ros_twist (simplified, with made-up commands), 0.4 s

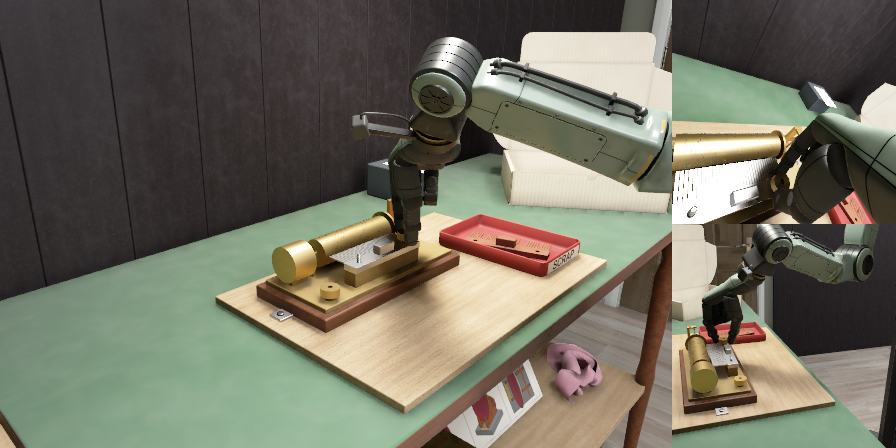R 512 294 91, 1 0 -100, 91 -42 1, 7, tips 14 37 148, 24 74 150, 8 54 76, -13 51 68. Camera -153 732 386, 85 -41 -34, -44 -90 0

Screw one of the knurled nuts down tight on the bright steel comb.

twist: {linear: {x: 0.001, y: 0.001, z: 0.001}, angular: {x: 0.00, y: -0.01, z: 0.00}}
gripper: {position: 0.000}
thumb: {thumb_x: 0.003, thumb_y: 0.002, thumb_z: -0.002}
index: {index_x: 0.000, index_y: 0.003, index_z: 0.003}
middle: {middle_x: 0.000, middle_y: 0.000, middle_z: 0.000}
ring: {ring_x: 0.000, ring_y: 0.003, ring_z: -0.003}
